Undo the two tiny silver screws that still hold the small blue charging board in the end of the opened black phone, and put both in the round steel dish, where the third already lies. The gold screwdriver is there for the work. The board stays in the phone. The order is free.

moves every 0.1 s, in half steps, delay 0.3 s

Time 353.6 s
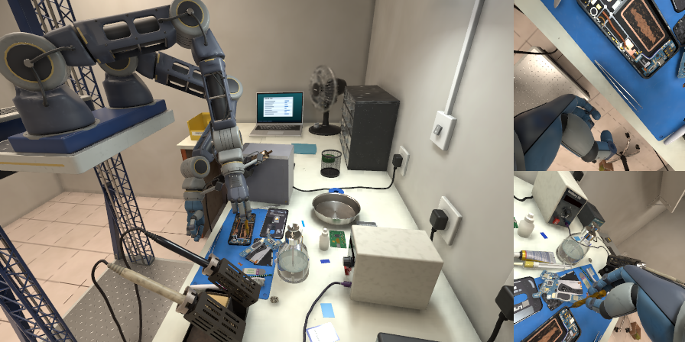C527 R483606388505600493503493400002t513531604i520545605m505546605r491532550e455485434 L443627391496531405504405468014t514479590i514442591m506463562r492466555e466540488

R498500502500548500500e510512460
R498498500500532500500 L498498500
R498500498500514500500
hold
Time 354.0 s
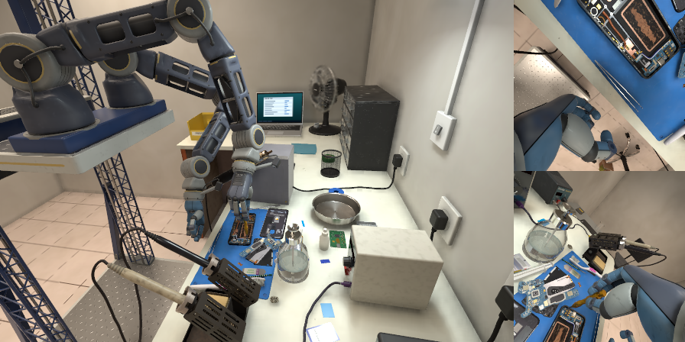C527 R482606388500600492461493408002t513531604i520545605m505546605r491532550e459487420 L443627391496531405504405468014t514479590i514442591m506463562r492466555e466541488

R500500500
hold
R498500500
hold
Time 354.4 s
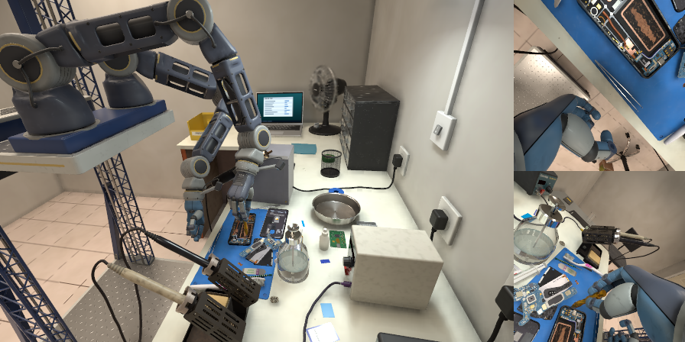C527 R482607388500600492455493411002t513531604i520545605m505546605r491532550e460487418 L443627391496531405504405468014t514479590i514442591m506463562r492466555e466541488

hold
hold
hold
R498500498
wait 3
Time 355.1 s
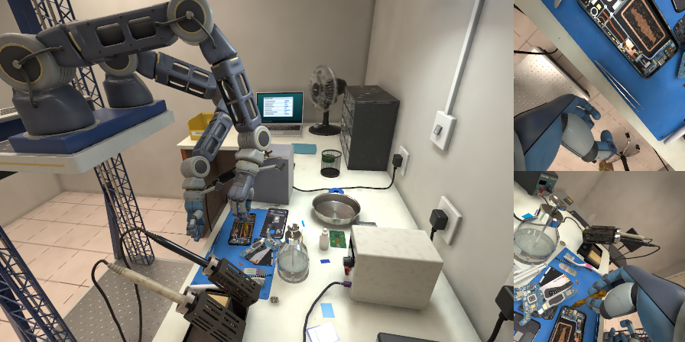C527 R482607388500600492455493411002t513531604i520545605m505546605r491532550e460488418 L443627391496531405504405468014t514479590i514442591m506463562r492466555e466541488

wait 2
R500500500
hold
R498500500
hold
R498500500
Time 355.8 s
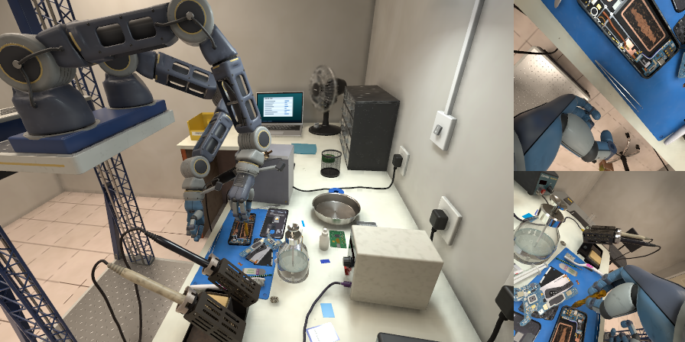C527 R483607388500600492455493411002t513531604i520545605m505546605r491532550e460488418 L443627391496531405504405468014t514479590i514442591m506463562r492466555e466541488

hold
R498500500
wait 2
R498500500500496500500
R498500500500492500500
R496500501500488500500
R496500501500482500500
R498500500500476500500
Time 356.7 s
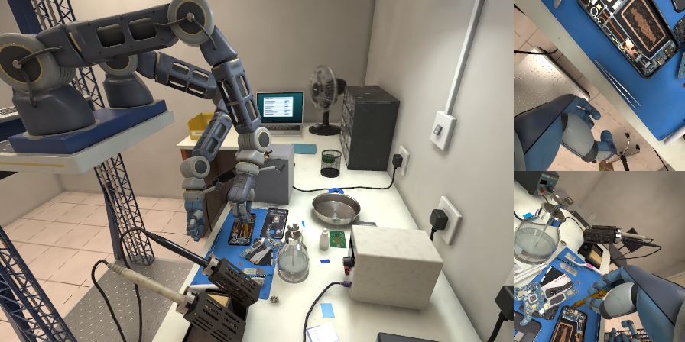C527 R483608388500600492457493410002t513531604i520545605m505546605r491532550e460488419 L443627391496531405504405468014t514479590i514442591m506463562r492466555e466541488

R498500500500470500500
R498500498500464498500e490498542
R498500500500460498500
R498500500500458500500
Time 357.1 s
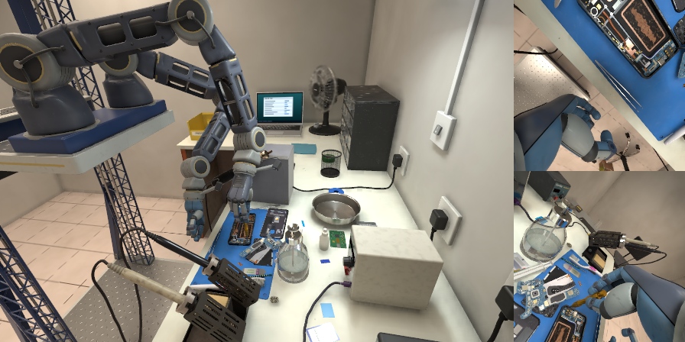C527 R482608388501600492471493405002t513531604i520546605m505546605r491532550e459487423 L443627391496531405504405468014t514479590i514442591m506463562r492466555e466541488

R498500500500460500500
R498500500500468500500
R498500500500478500500e484514545
R498500498500488500500
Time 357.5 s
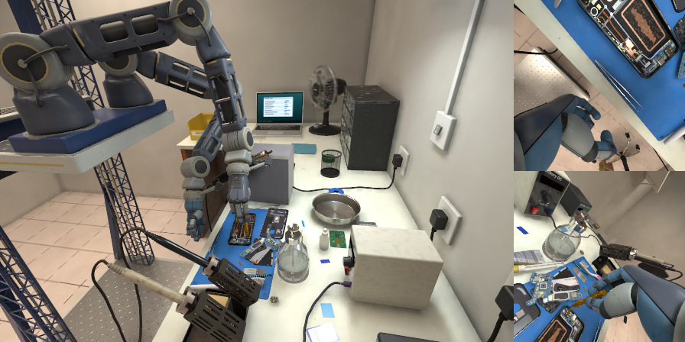C527 R482608388503600493500493400002t514531604i520546605m505546605r491532550e455487434 L443627391496531405504405468014t514479590i514442591m506463562r492466555e466540488

hold
hold
hold
R498498500
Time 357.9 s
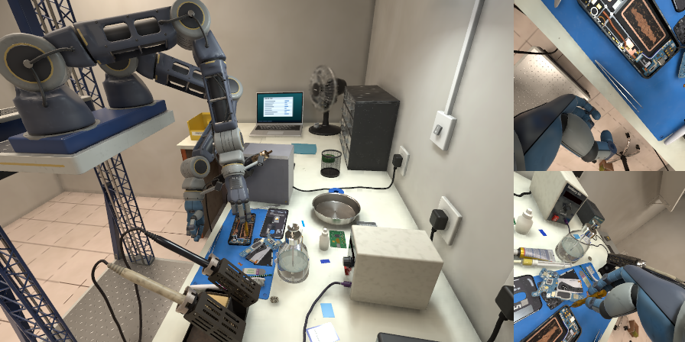C527 R482608388504600494515493401002t514531604i520546605m505546605r491532550e453488440 L443627391496531405504405468014t514479590i514442591m506463562r491466555e466541488

R498496500
hold
R498496498
hold
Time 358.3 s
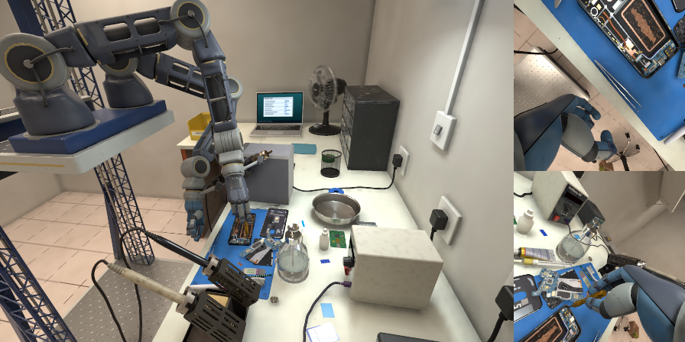C527 R482608388504600494515493401002t514531604i520546605m505546605r491532550e453488440 L443627391496531405504405468014t514479590i514442591m506463562r492466555e466541488

hold
hold
hold
R498500498
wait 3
R498500500
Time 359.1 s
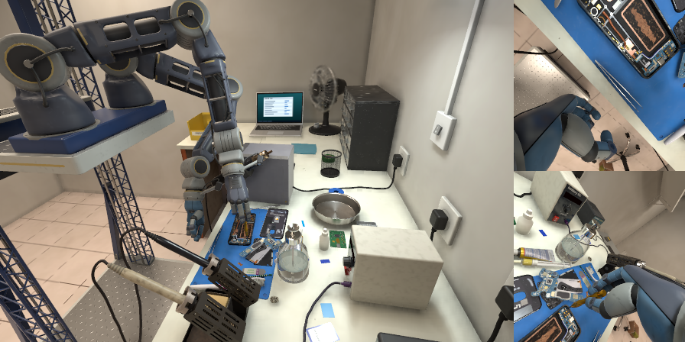C527 R482607388504600493514493401002t514531604i520546605m505546605r491532550e453488440 L443627391496531405504405468014t514479590i514442591m506463562r492466555e466541488

hold
R498500500
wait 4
R498500500500496500500
R498500500500494500500
R498502500500492500500
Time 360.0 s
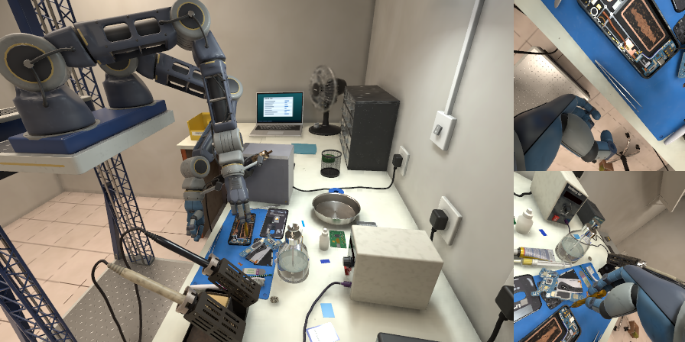C527 R482608388504600493514493401002t514531604i520546605m505546605r491532550e453488440 L443627391496531405504405468014t514479590i514442591m506463562r492466555e466541488

R498502498500490500500
R498502498500486500500
R500502500500482498500e474538556
R498502500500480498500e475534550
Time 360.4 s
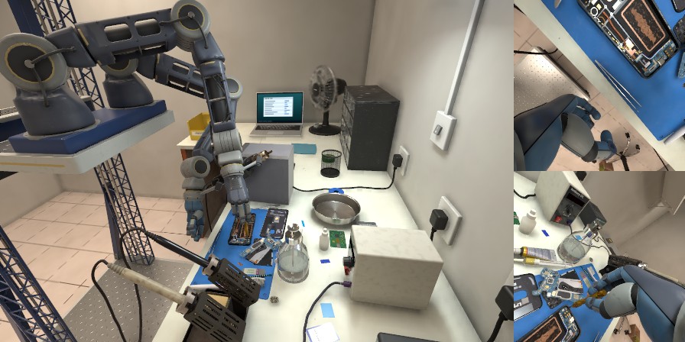C527 R482608387504600493519493402002t514531604i520546605m505546605r491532550e451490444 L443627391496531405504405468014t514479590i514442591m506463562r492466555e466541488

R494502499500480502500e499506504
R496502499500478502500e522478458
R498502500502474500500
R500502502502470498500
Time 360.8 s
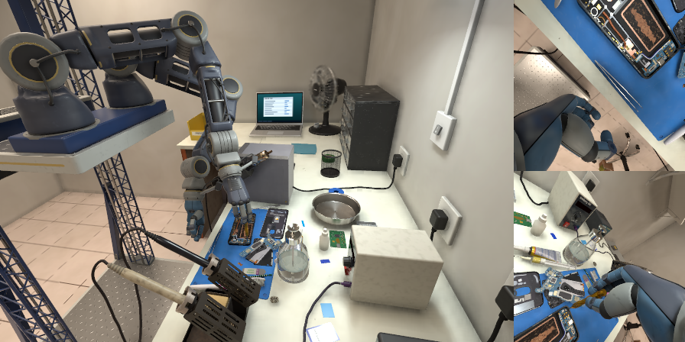C527 R482608387506600494532492406002t514531604i520546605m505546605r491532550e448495451 L443627391496531405504405468014t514479590i514442591m506463562r492466555e466540488

R500500500500454498500
R500500500500436500500
R500502500502424500500
R500500502502416500500
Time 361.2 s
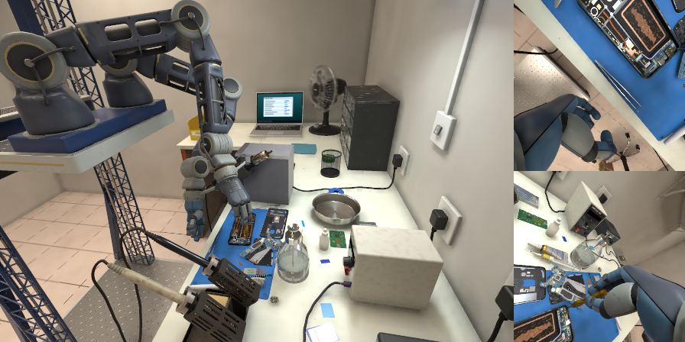C527 R482608387506600495547493412001t515532603i521546605m505545605r491532550e453489441 L443627391496531405504405468014t514479590i514442591m506463562r492466555e466540488

R500500502502412500500e518510427
R500500502502412500500
R498500500502412500500
R498500500502412500500t497511496m500495498
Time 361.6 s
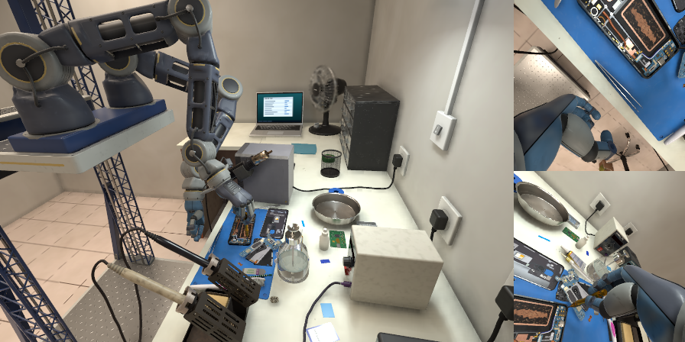C527 R483608387508600499589493456001t516532603i521546605m505545605r491532550e459487420 L443627391496531405504405468014t514479590i514442591m506463562r491466555e466541488

R498500500502412500500e507518452
R500500500502412500500
R500500500502412500500
R498500500500412500500e505530477
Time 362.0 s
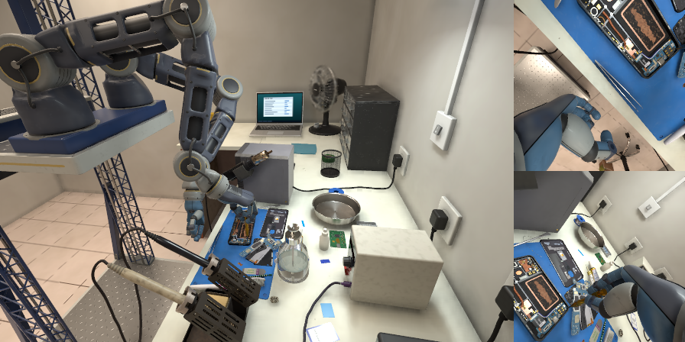C527 R483608387507600504598493519000t517532603i521546605m505544605r491532550e461490408 L443627391496531405504405468014t514479590i514442591m506463562r492466555e466541488

R498500502500412500500
R500500502500412500500e504538497
R500500500500414500500
R498500502500414502500
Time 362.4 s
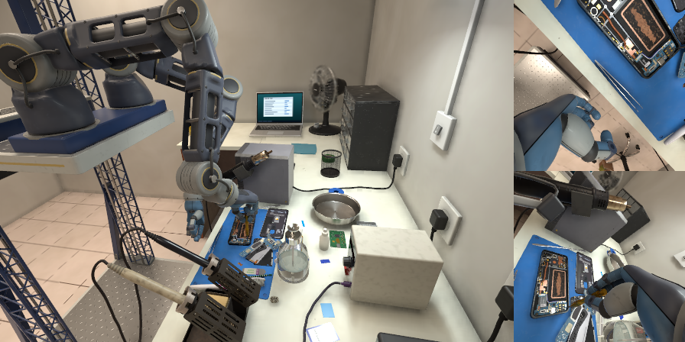C527 R483608388503600507566493575000t517532603i521546605m505544605r491532550e462495403 L443627391496531405504405468014t514479590i514442591m506463562r492466555e466540488

R498500502500414500500e502544514
R498500502500414500500
R499500504500412500500
R499502504500412500500
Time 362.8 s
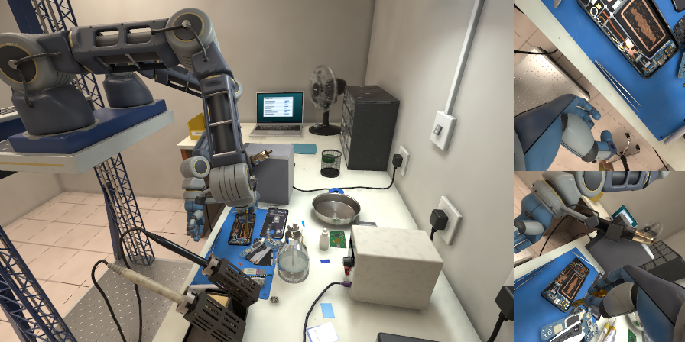C527 R483608388497600507507493600000t517532603i521546605m505544605r491532550e463503405 L443627391496531405504405468014t514479590i514442591m506463562r492466555e466541488

R499500504500414500500
R498500502500414500500
R498502502500412500500
R499500504500412500500
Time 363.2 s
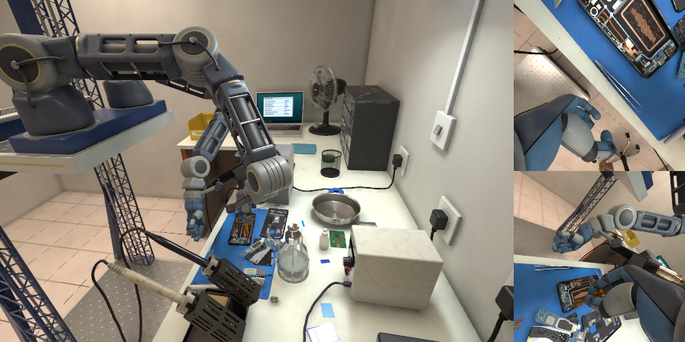C527 R483608388493600504445493583000t517532603i521546605m505544605r491532550e462510410 L443627391496531405504405468014t514479590i514442591m506463562r492466555e466541488

R497500505500414498500
R496502503500416498500
R496500503498424500500
R498500502498436500500e479508564
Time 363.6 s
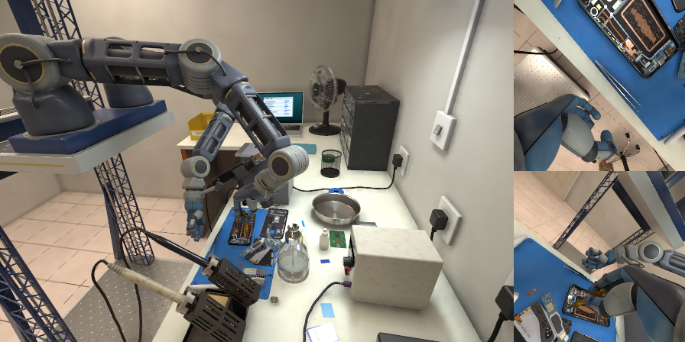C527 R483608388492600500409492540000t517532603i521546605m505544605r491532550e461513418 L443627391496531405504405468014t514479590i514442591m506463562r491466555e466541488

R498500502500450498500
R498500502500464498500
R498500500500482500500
hold
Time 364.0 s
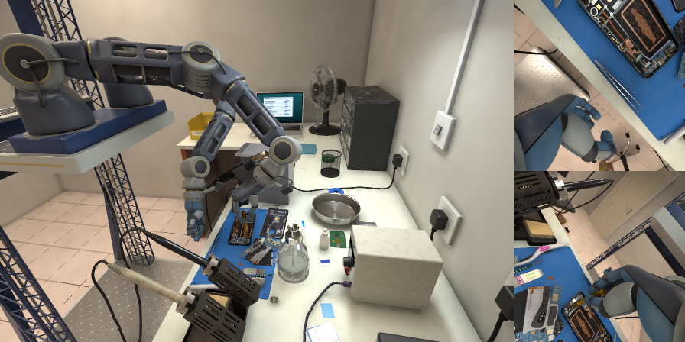C527 R483608388493600496401492485000t517532603i521546605m505544605r491532550e457514432 L443627391496531405504405468014t514479590i514442591m506463562r491466555e466540488

hold
hold
R498498500
R498496500
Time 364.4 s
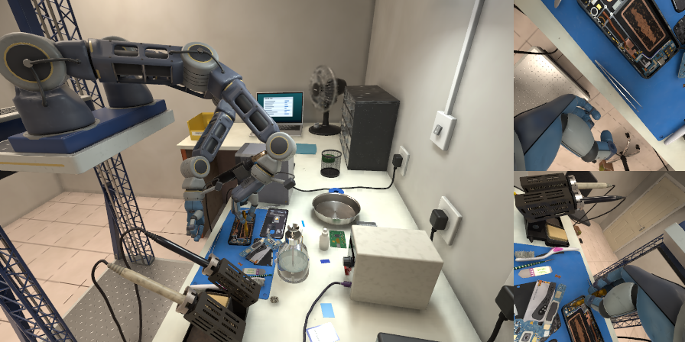C527 R483608388494600495405493469000t517532603i521546605m505544605r491532550e455514436 L443627391496531405504405468014t514479590i514442591m506463562r491466555e466540488

R498494500
R498492500
R498492500
R498492500500502500500
R498494500500518500500
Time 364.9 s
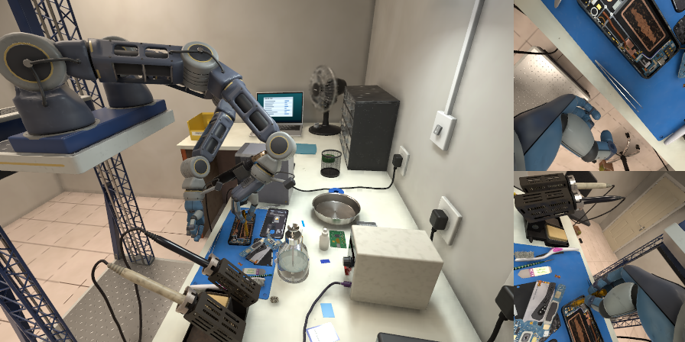C527 R482607388494600495405493469000t516533603i521546605m505544605r491532550e455513437 L443627391496531405504405468014t514479590i514442591m506463562r492466555e466540488

R500496500500540500500
R500498500500564500500
R500496498500584500500
R500496498502602500500
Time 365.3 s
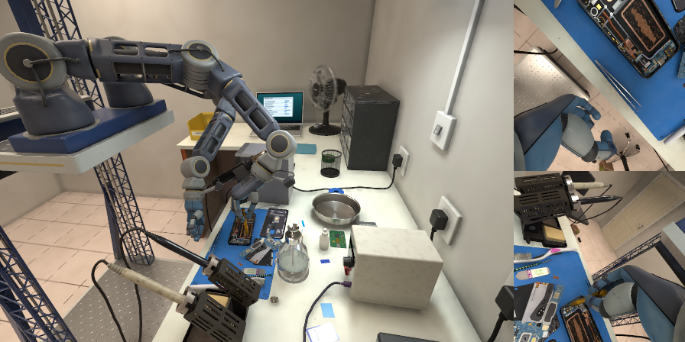C527 R482606388493600495403493478000t516533603i521546605m505545605r491532550e457513433 L443627391496531405504405468014t514479590i514442591m506463562r492466555e466540488

R500496498502612500500
R499496496502614500500
R498496498502614500500
R498496498502616500500
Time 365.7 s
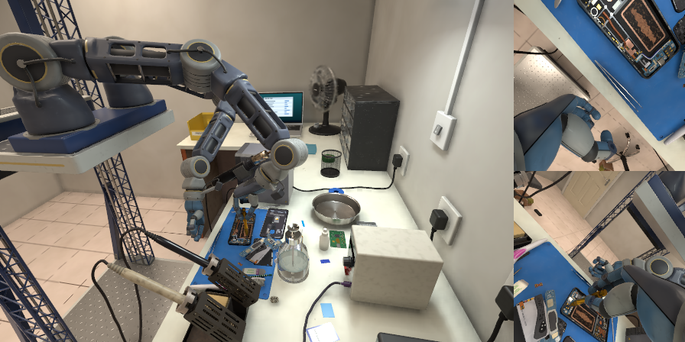C527 R483606388492600499406493533000t516533603i521546605m505545605r491532550e460512421 L443627391496531405504405468014t514479590i514442591m506463562r492466555e466540488

R498496498502616500500e502458469
R496496499500614500500
R496496499500614498500
R496496499500614498500
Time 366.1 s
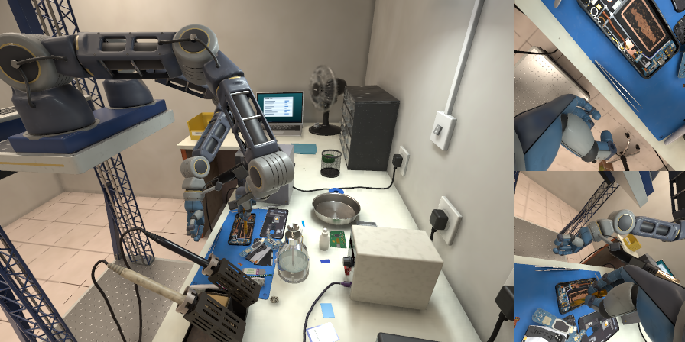C527 R483606388495600507465492593000t516533603i521546605m505545605r491532550e462505407 L443627391496531405504405468014t514479590i514442591m506463562r491466555e466540488

R496498499500614500500e496456499
R496496501500614498500e495464519
R498496500500614498500
R498496502500612498500e492476546
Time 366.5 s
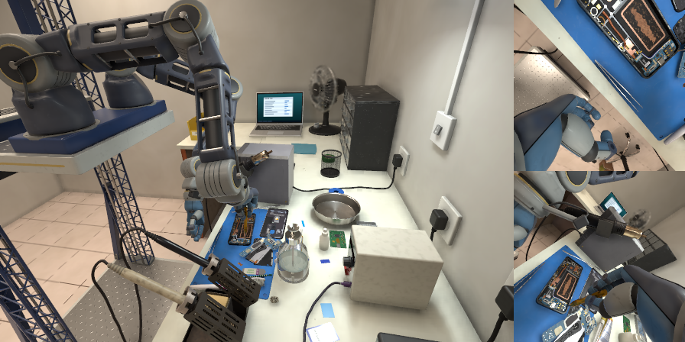C527 R483605388503600508558492581000t516533603i521546605m505545605r491532550e462492404 L443627391496531405504405468014t514479590i514442591m506463562r491466555e466540488

R496496501498608500500e490484572
R496496503498598500500
R498496502498586498500e485492577
R500498502498566498500
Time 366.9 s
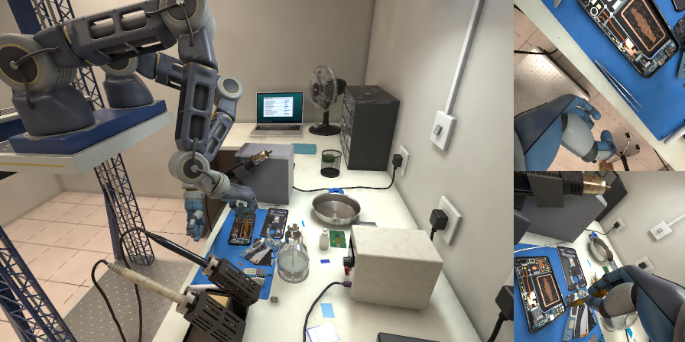C527 R482605388508600503599492510000t516533603i521546605m505545605r491532550e460486414 L443627391496531405504405468014t514479590i514442591m506463562r492466555e466541488

R502498502500548498500
R502498500500526498500
R502498502498508500500
R502500500
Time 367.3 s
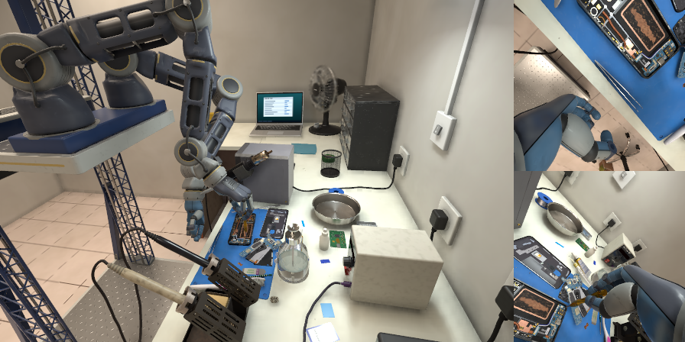C527 R482605388508600498590492458000t516533603i521546605m505545605r491532550e458485424 L443627391496531405504405468014t514479590i514442591m506463562r492466555e466540488

hold
hold
hold
R498486498 Lt500497500i500504500
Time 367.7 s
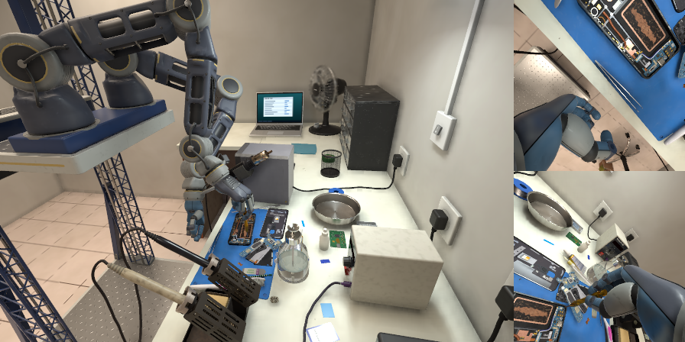C527 R482605388508600497585492448000t516533603i521546605m505545605r491532550e457485427 L443627391496531405504405468014t514479590i514442591m506463562r492466555e466540489

R495472495502502502500
R492458485505504505500 L500496502503506493500
R486452476507508509500 L503492504506512487500t500501500
R479450465512512516500 L505486505509516478500t501495499i501506498m500500499r500500499
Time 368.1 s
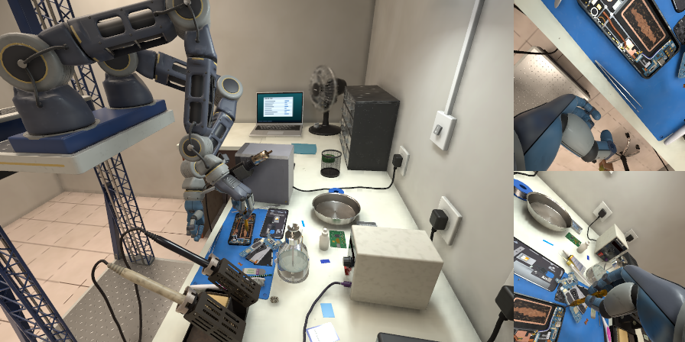C527 R482602387507600498585492447000t516533603i521546605m505545605r491532550e456482426 L443627391496531405504405468011t514478590i514445592m506463562r492466555e466540488

R473452453518516524500 L509484507510520472500t501500500i500502500m499500500r500500501
R470458448520520527500 L509482509513526466500t501495499i501506498m500500498r500500499
R468466446520522529500 L511482508515528462500t500500501i500497501m500500501r500500501
R471474450520520527500 L511482508517530461500
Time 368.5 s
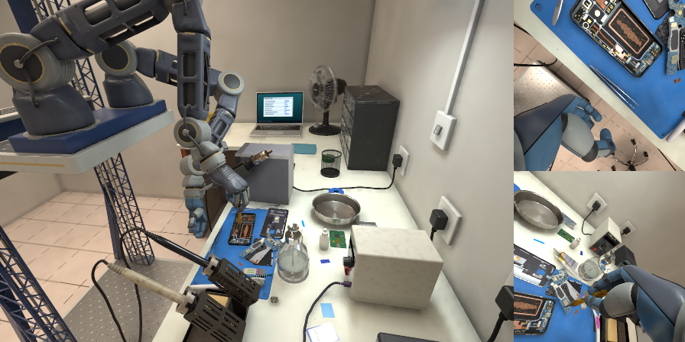C527 R479594382498600504581504441000t516533603i521546605m505545605r491532550e455471419 L444625392491537408489407464007t514475590i515448591m506463562r491466555e469537486

R474480457518516524500 L513484508517530461500i499496501
R479486467513512518500 L514486510517530461500
R486490476508508511500 L514488510517528461500
R492494487505504505500 L516488510515528462500
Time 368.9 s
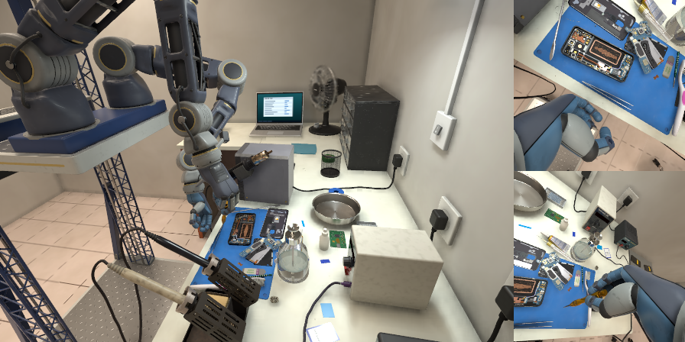C527 R471587370478595522566531432000t516533603i521546605m505545605r491532550e448456394 L447622394483553417452422460007t515474591i515447591m506463562r491466556e474525474

L518492510515530462500
L520496511517530461500
L522500511517528461500
L522504511517528463500
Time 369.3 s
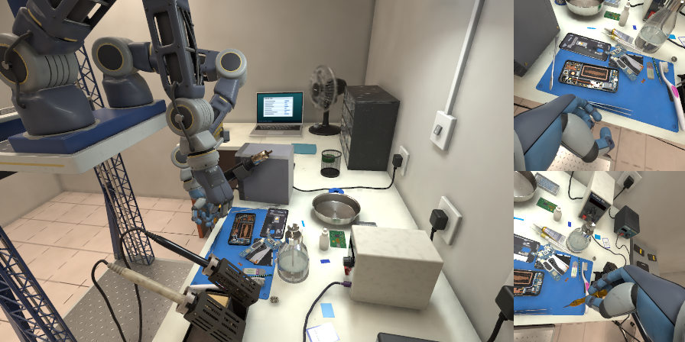C527 R469586367474593527562538431000t516533603i521546605m505545605r491532550e447455388 L450620397483565426427441465007t515475591i515446591m506463563r491466556e475519467

L524508511517528463500e495500462
L523512509515528463500
L519516507513526466500
L515518506512522470500
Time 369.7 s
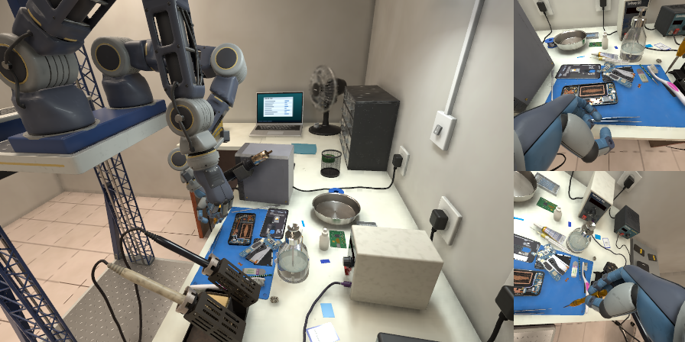C527 R469586367474593527562538431000t516533603i521546605m505545605r491532550e447455388 L456622400490579440406472480007t515475591i515446591m506463563r491466556e474515454

L511522505510518474500
L506522501507514481500
L502516500504510487500
L500508502
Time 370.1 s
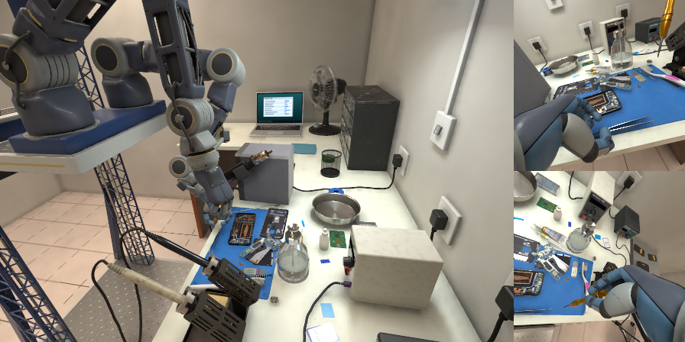C527 R469586367474593527562538431000t516533603i521546605m505545605r491532550e446455388 L460626401499586449400496495007t515475591i515446591m506463563r491466556e472519447

L498502500
hold
hold
L498506500
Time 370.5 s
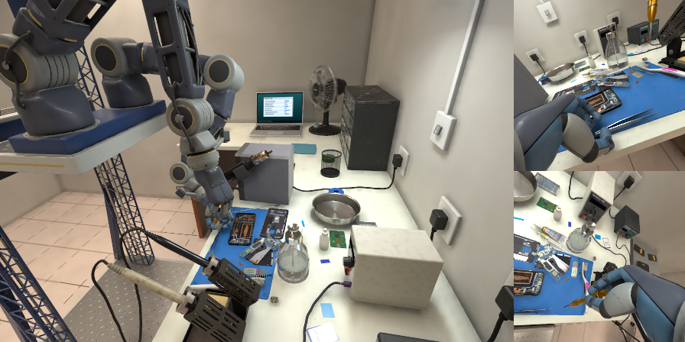C527 R469586367474593527562538431000t516533603i521546605m505545605r491532550e446455388 L461629401501587451400501500007t515475591i515446591m506463563r491466556e471521445

L496512501
L496514501
L498512502
L500508502
L500506500
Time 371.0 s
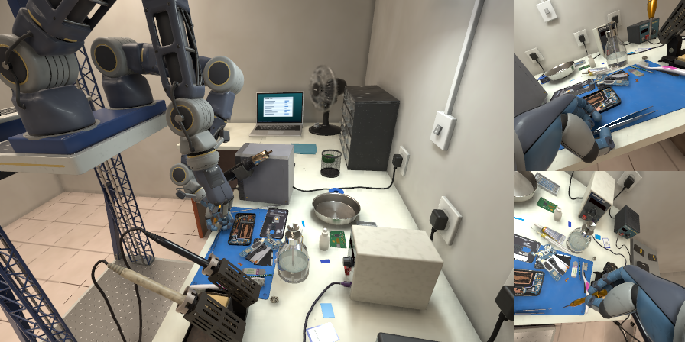C527 R469586367474593527562538431000t516533603i521546605m505545605r491532550e446455388 L461630401501587450400501500007t515475591i515446591m506463563r491466556e471523445

hold
hold
L498502500
Lm499500501
